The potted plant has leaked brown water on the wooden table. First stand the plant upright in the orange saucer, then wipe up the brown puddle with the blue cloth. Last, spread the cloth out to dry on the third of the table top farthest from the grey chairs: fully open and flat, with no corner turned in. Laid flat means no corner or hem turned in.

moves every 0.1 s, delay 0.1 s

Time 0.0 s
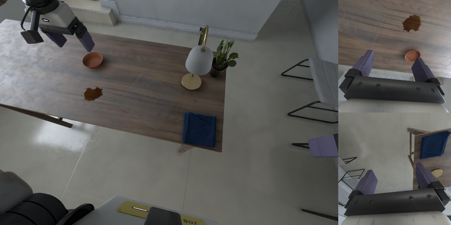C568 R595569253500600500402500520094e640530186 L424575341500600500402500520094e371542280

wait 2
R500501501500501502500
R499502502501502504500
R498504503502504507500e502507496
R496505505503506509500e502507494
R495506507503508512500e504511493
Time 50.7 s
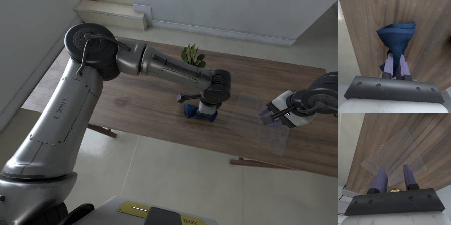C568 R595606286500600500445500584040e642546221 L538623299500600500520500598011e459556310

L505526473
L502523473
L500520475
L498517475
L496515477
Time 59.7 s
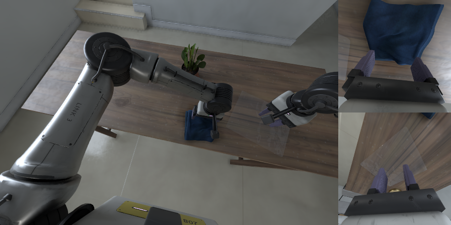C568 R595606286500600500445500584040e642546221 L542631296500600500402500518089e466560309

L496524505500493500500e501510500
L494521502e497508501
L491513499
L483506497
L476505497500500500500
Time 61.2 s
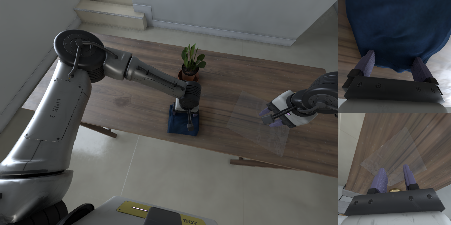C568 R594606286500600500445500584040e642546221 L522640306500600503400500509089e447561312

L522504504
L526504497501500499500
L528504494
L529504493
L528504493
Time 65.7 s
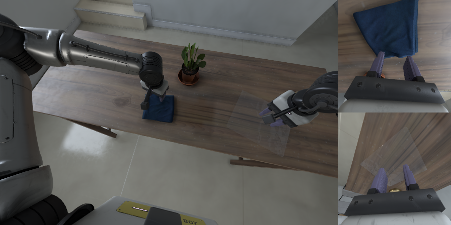C568 R595605286500600500445500584040e642546221 L489620318501600502414500551044e412547307

L500483496499517501500
L500490498499511501500
L500496499499506501500
L500498500
hold
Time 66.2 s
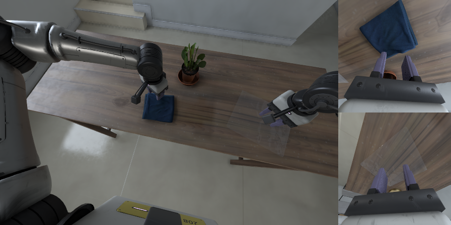C568 R595605286500600500445500584040e642546221 L489614317500600500428500569040e411544306

hold
hold
B500505500
B500515500
B500528501
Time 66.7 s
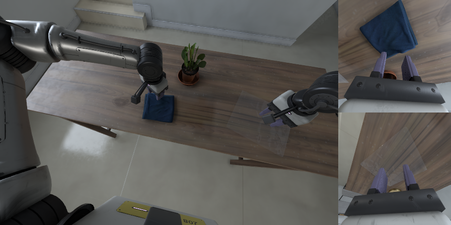C569 R595605286500600500445500584040e642546221 L489614317500600500428500569040e411544306

B500539501
B501549501
B501557501
B501563501
B501567501
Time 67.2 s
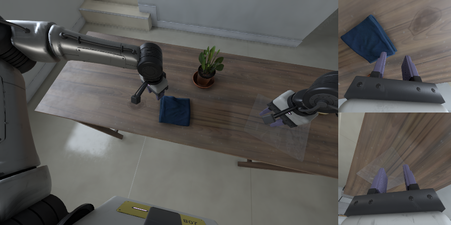C568 R595605286500600500445500584040e645546220 L489614317500600500428500569040e414544305

B501570501
L500500500 B501571502
B501570502
B501566501
B501561501
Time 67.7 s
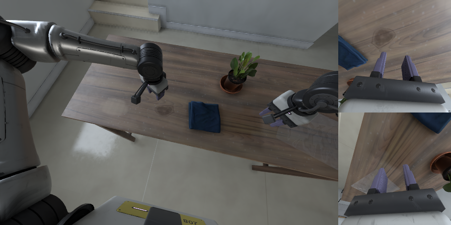C568 R594605286500600500445500584040e645546220 L488614317500600500428500569040e415544305

B501554501
B501545501
B501535500
B500524500
B500513500
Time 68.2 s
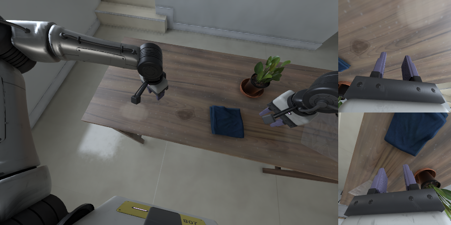C568 R594605286500600500445500584040e644546220 L488614317500600500428500569040e413544305

hold
hold
hold
hold
hold
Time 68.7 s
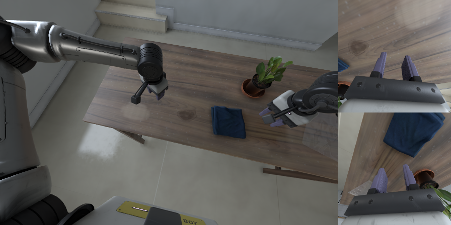C569 R595605286500600500445500584040e642546221 L489614317500600500428500569040e411544306

hold
hold
hold
hold
R496503503
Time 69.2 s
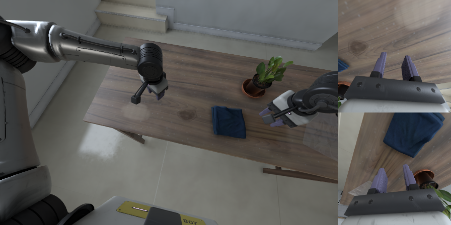C569 R595605286500600500445500584040e642546221 L489614317500600500428500569040e411544306

R491507507500499500500
R482514513
R474521519500498500500
R466526525500497500500
R462529528500497500500e476503550
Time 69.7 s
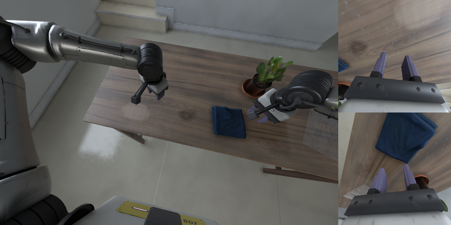C569 R586612292500600500444500583040e639546230 L489614317500600500428500569040e411544306

R461531528500497500500e472503550
R464531526500497500500
R469530522
R475526517501498501500
R483520512
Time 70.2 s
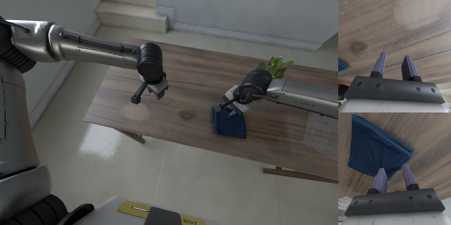C568 R568627305500600499440501580040e625549253 L489614317500600500428500569040e411544306

R490513507
R496506503500500500500
hold
hold
R500500500
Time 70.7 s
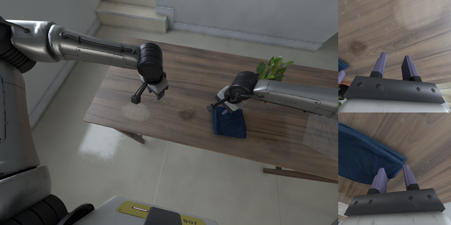C568 R565632308500600500439500579040e621552259 L489614317500600500428500569040e411544306

hold
R500501500
R500503500
R501506500
R500510500
